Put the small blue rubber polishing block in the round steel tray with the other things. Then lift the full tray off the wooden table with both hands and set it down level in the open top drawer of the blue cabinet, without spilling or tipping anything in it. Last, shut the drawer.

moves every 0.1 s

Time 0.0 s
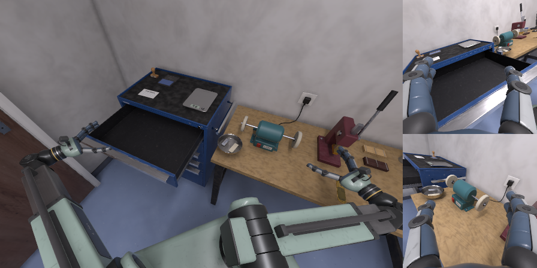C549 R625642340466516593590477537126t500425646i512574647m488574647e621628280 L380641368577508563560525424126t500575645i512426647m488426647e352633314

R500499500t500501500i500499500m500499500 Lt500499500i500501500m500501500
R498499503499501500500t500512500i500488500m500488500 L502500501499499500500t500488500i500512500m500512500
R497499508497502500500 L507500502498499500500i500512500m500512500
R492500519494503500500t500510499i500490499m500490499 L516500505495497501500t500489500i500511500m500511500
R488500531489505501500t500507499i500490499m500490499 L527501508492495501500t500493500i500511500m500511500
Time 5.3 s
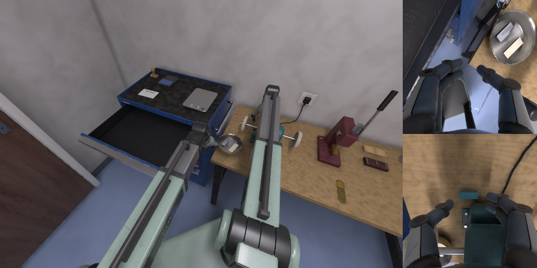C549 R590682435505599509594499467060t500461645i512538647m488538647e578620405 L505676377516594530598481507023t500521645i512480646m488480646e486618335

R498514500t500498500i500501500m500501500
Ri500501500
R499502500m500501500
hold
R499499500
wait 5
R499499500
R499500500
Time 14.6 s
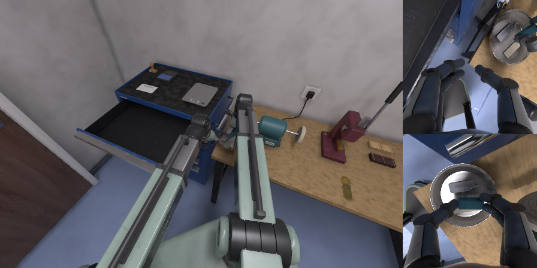C549 R542673403494599508571499570040t500471645i512525646m488531647e543612374 L507665378516594530598481507017t500518646i512483647m488483647e489608336

R500523500
R499517499
R499512500500500500500
R499507499
hold
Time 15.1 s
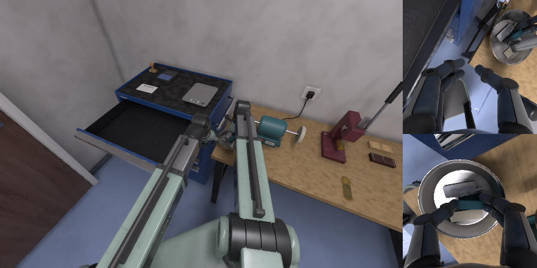C549 R542681403494600508571499570040t500471645i512525646m488531646e543619374 L507665378516594530598481507017t500518646i512483647m488483647e489608336

hold
R500500500t500506499m500491498
Rt500502500i500499500m500497500
Rt500499500i500501500m500501500
Rt500497500i500504500m500503500
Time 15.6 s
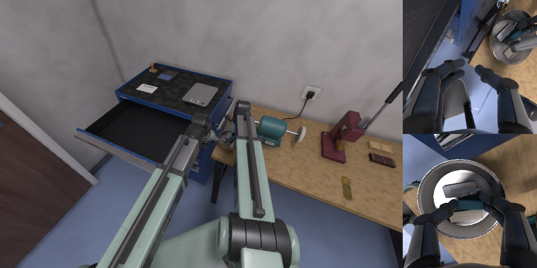C549 R542681403494600508571499570042t500470645i512525646m488532647e543619374 L507665378516594530598481507017t500518646i512483647m488483647e489608336

Rt500495500i500506500m500505500
Rt500494500i500510501m500506500
Rm500503500
Rt500498500m500503500
R500498500i500502500
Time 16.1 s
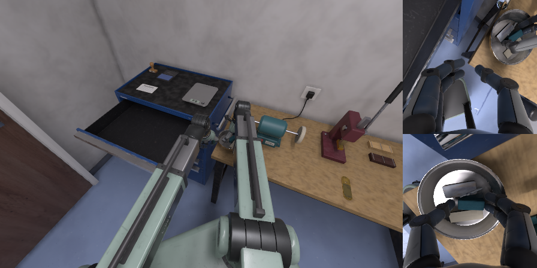C549 R542681403494600508571499570054t500464645i512535647m488535647e543619374 L507665378516594530598481507017t500518646i512483647m488483647e489608336

R500495500m500503500
R500490500 L500500500
R499481500m500503500 L500500501
R499473500m500499500 L501500502
R499471499500501500500m500498500 L502500503
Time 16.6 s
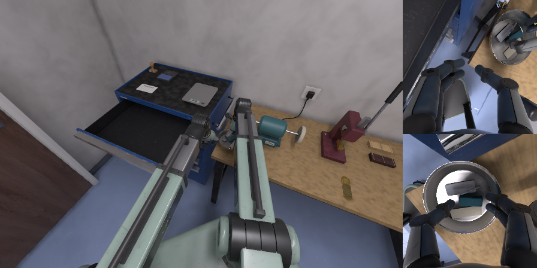C549 R542676403494599508571499570056t500464645i512536647m488538647e543615374 L508665378516594530598481507017t500518646i512483647m488483647e489609336

R501473497500503501500 L502500503
R504473490501505501500 L503500504500499500500
R508470481501506502500 L503501505
R514464468502508502500 L504501505
R519460458502510503500 L505501506
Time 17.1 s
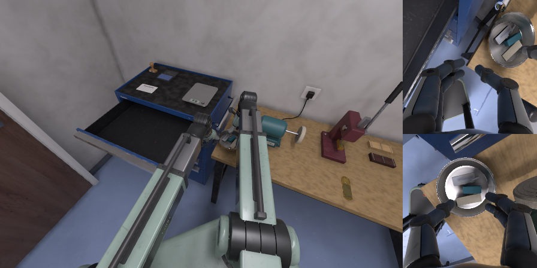C549 R545664398492599510576499565055t500464645i512536647m488536647e546605367 L509665380516594530598481508017t500518646i512483647m488483647e490609338

R522457452502511503500 L505501507
R522457450502512503500 L506502508500499500500
R521460454502511503500 L506502509
R518465459501510502500 L507502509
R515472469501507502500 L508502510
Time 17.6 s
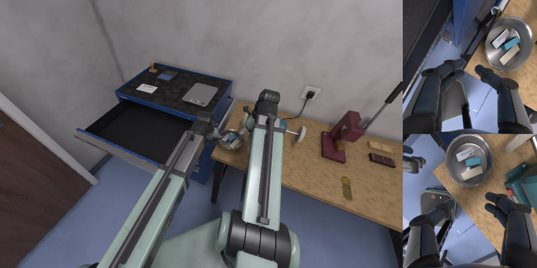C549 R554647379490598515585501552055t500464645i512536647m488536647e554593346 L512666384515594530598481509017t500518646i512483647m488483647e493610342

R513477478500506501500 L508503511500499499500
R515477484501506501500 L509503512
R518475486501506502500 L509503512500498500500
R519477487501506502500 L509503512
R517484490501505502500 L509503512
